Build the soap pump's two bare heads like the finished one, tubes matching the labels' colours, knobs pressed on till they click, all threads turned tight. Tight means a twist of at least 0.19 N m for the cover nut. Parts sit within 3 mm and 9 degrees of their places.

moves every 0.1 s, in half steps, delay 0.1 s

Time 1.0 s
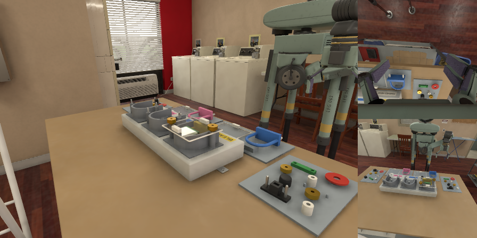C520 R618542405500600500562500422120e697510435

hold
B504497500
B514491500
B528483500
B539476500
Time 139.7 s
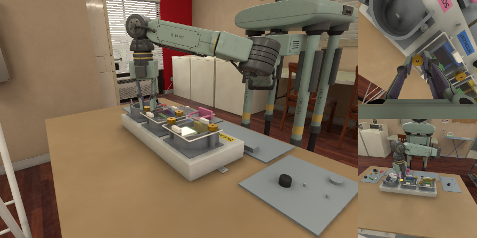C520 R471548419500600500591500459024e556510400

R502500500500610500500e500500500
R502500500500612500500e503486503
R502500500500612500500
R502500500500608500500
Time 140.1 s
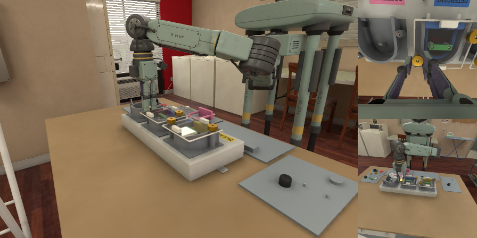C520 R471548419500600500541500409024e556510400

R502500500500588500500
R502500500500564500500
R500500500500534500500
R500500498500510500500
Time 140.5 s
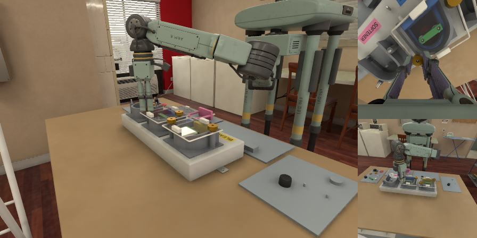C520 R471548419500600500493500400024e556513400

hold
hold
R500500500500478500510
R500500500500452500509
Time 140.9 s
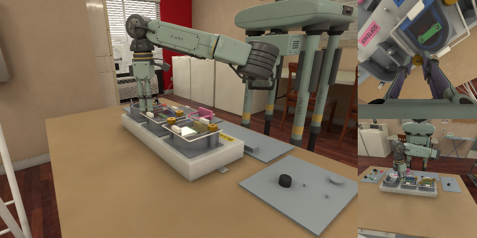C520 R471548419500600500498500400025e556513400

R500500500500426500500
R500500500500406500500
R500500500500398500500
R500500500500394500500
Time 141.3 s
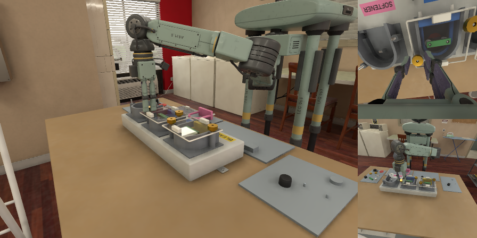C520 R471548419500600500567500425033e557510401

R500500500500394500500
R502500500500394500500
R500500500500398500500
R500500500500396500500
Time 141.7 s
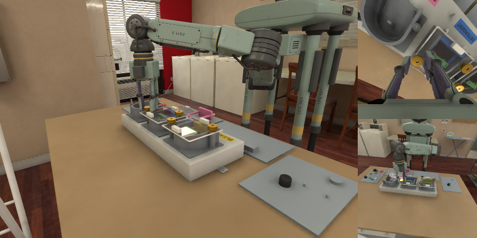C520 R471548419500600500599500485033e558505402

R500500500500394502500
R500498500500398500500
R500498500500394500500e501494502
R500500500500396500500
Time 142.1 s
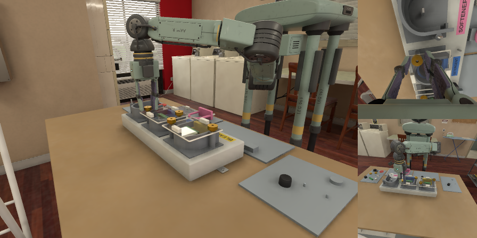C520 R471548419500600500580500560033e559501403

R500502500500394500500e500500500
R500500500500396500500e500504498
R500500500500396500500
R500500500500394500500e500502500
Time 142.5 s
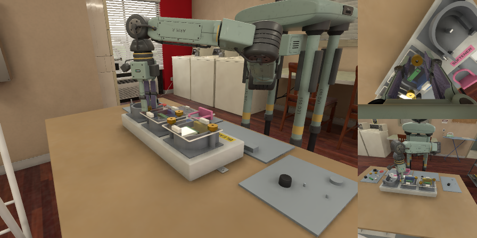C520 R471548419500600500503500600033e559500403

R500498500500396500500
R500500500500396500500e502496500
R500500500500394500500e499506498
R500500500500396500500
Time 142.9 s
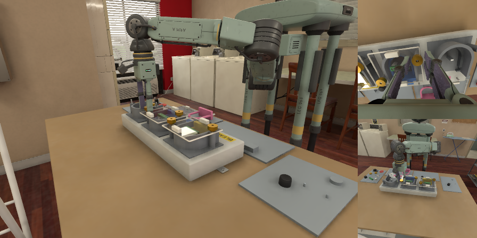C520 R471548419500600500432500573033e559501403

R500500500500394500500e500500500
R500498500500400500500e499504498
R500502500500420500500
R500502500500444500467
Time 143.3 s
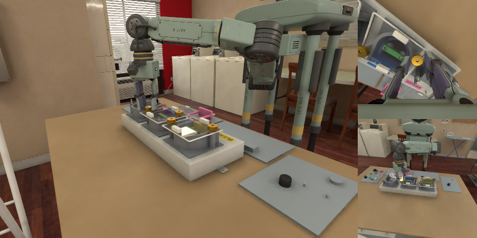C520 R471548419500600500402500520033e559500403

R500500500500490500500
R500498500500536500500
R500500500500576500500
R500500500500600500500
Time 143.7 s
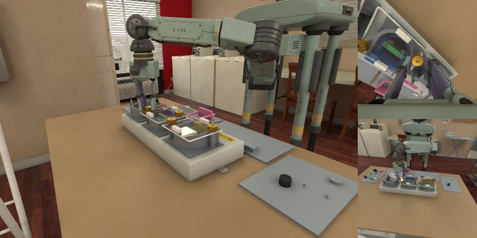C520 R471548419500600500407500538025e559502403

R500500500500612500500
R498500501500610500500
R498500501500612500500
R500500502500612500500
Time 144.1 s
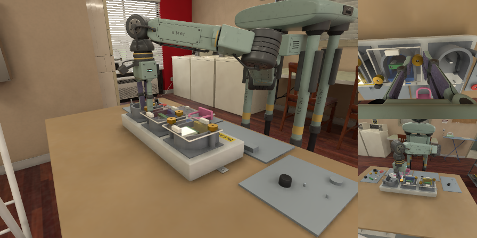C520 R471548419500600500465500594024e557507401

R500500502500614500500
R500500502500610500500
R500500502500590500500e499508498
R500500502500576500500e504494501
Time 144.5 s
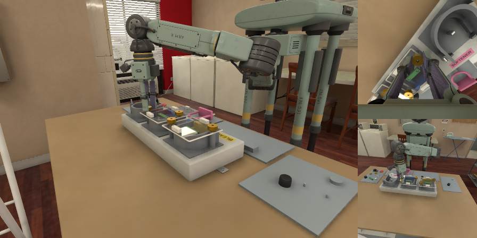C520 R471548419500600500548500588024e556510400

R500500502500568500500
R500500502500566500500
R499500504500564500500
R501500504500564500500
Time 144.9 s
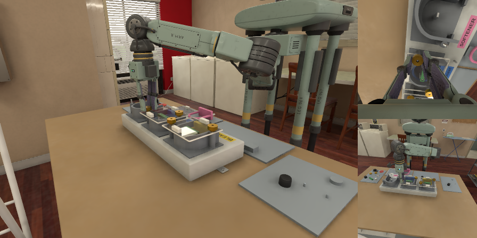C520 R471548419500600499584500555024e556511400

R501500504500564500500e503486503
R501500502500562500500
R501500502500548500500
R501500502500532500500
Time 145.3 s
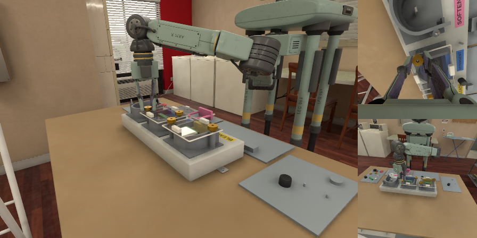C520 R471548419500600499598501521024e557510400

R500500500500498500500
hold
hold
hold
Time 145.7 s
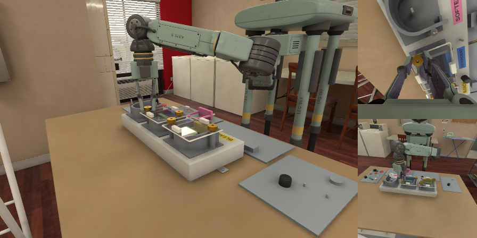C520 R471548419499600499598501521024e557510400

hold
R500500500500512500500
R500500498500526500500
R500500498500536500500
R500500498500538500500
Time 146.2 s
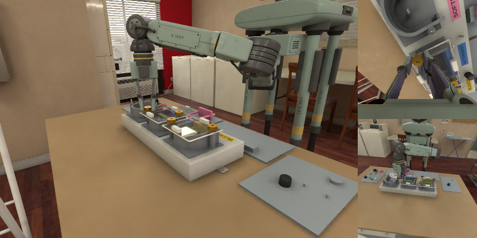C520 R471548419499600500600501506024e556511400

R500500498500532500500
R500500498500524500500
R500500498498516500500
hold
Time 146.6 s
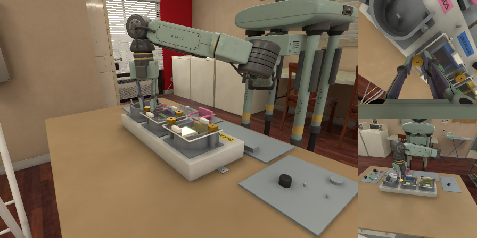C520 R471548419500600500599500488024e556512400

hold
R499500496500502500510
hold
hold
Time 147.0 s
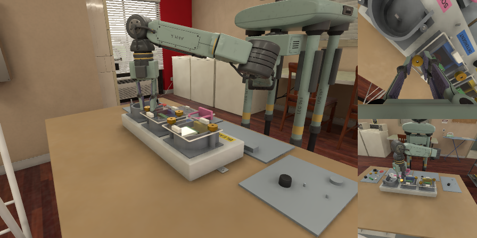C520 R471548419500600500599500487030e556512400

R500500500
hold
hold
hold
R503478497500496500500
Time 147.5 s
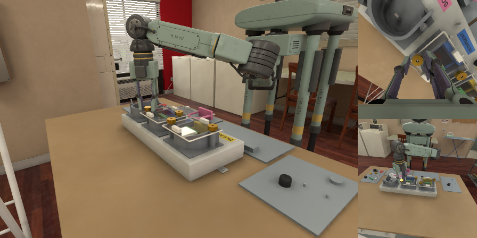C520 R471548419500600500599500487034e556512400

R513458491500494500500
R538462472500488500500
R564480450500480500503
R575492436500476500503e585484480
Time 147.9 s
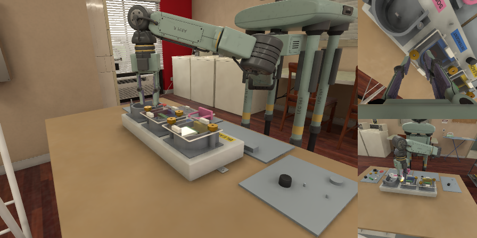C520 R477542415500600500600500494034e564509398

R580498433500476500500e594476486
R582502434500476498500e589484489
R582502434500476498500
R582502434500476498500
